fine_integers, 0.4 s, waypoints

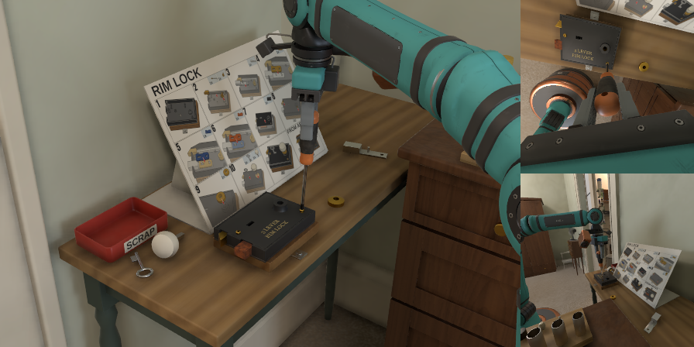R 712 8 224, 0 0 -100, 81 -59 0, 31. Base. Camera -200 497 725, 79 -35 -50, -40 -92 1
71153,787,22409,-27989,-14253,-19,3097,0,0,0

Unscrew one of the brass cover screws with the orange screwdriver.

71584,618,22289,-17488,-26072,22,2271,2,-21,0
